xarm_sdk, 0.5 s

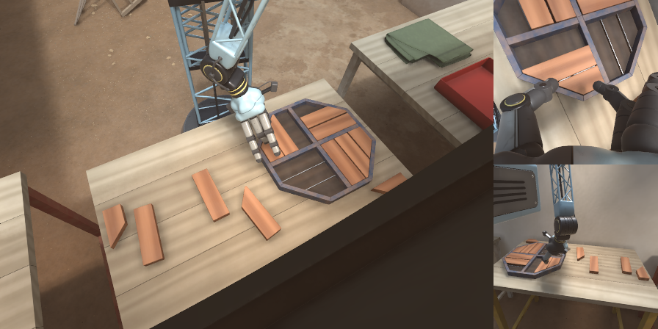R 496 84 894, 25 47 -85, 96 -22 16, 64, tips 0 -44 176, 30 125 157, 0 43 178, -30 124 157. Base. Camera 983 -105 1586, -47 12 -88, 22 97 1
arm.set_servo_cartesian([495.8, 83.6, 893.7, 169.1, -30.1, 82.7])
arm.set_gripper_position(359)
arm.move_thumb(0.0, -44.5, 175.5)
arm.move_index(30.3, 124.5, 157.2)
arm.move_middle(0.0, 43.1, 177.6)
arm.move_ring(-30.3, 124.4, 157.3)
base.move(0.0, 0.0, 0.0)

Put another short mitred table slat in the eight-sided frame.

arm.set_servo_cartesian([530.6, -36.1, 894.1, 171.3, -27.7, 67.1])
arm.set_gripper_position(361)
arm.move_thumb(0.0, -44.9, 175.6)
arm.move_index(30.3, 124.9, 157.0)
arm.move_middle(0.0, 43.5, 177.6)
arm.move_ring(-30.3, 123.9, 157.3)
base.move(0.1, 0.0, 0.0)
